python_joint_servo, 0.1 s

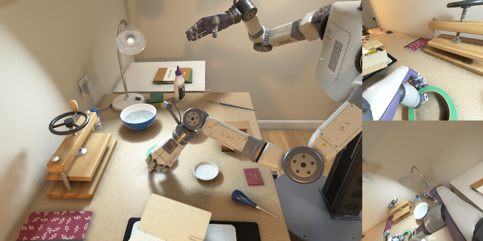R joints 47 47 -26 128 -137 68 -69, 570 -142 336, 44 83 -35, 88 -48 -5, 96, tips 15 -12 123, 21 106 124, 4 106 125, -13 107 122, -28 104 102. L joints 44 25 -40 78 6 -73 100, 733 244 19, 44 -27 -86, -53 -85 0, 8, tips 15 -35 124, 24 -57 125, 6 -58 125, -10 -40 63, -21 -39 57. Torso joints 605. Camera 552 865 637, 10 -81 -58, -100 -8 -6
right.servo_j([0.814, 0.821, -0.448, 2.234, -2.399, 1.181, -1.196])
right.gripper.move(0.096)
right.move_thumb(0.015, -0.012, 0.123)
right.move_index(0.021, 0.106, 0.124)
right.move_middle(0.004, 0.106, 0.125)
right.move_ring(-0.013, 0.107, 0.122)
right.move_little(-0.028, 0.104, 0.102)
left.servo_j([0.771, 0.438, -0.700, 1.362, 0.111, -1.276, 1.750])
left.gripper.move(0.008)
left.move_thumb(0.015, -0.035, 0.124)
left.move_index(0.024, -0.057, 0.125)
left.move_middle(0.006, -0.058, 0.125)
left.move_ring(-0.010, -0.040, 0.063)
left.move_little(-0.021, -0.039, 0.057)
torso.move(0.605)

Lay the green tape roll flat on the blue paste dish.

left.gripper.move(0.000)
left.move_thumb(0.017, -0.056, 0.116)
left.move_index(0.021, -0.046, 0.121)
left.move_middle(0.005, -0.047, 0.120)
left.move_ring(-0.010, -0.040, 0.058)
left.move_little(-0.021, -0.040, 0.054)
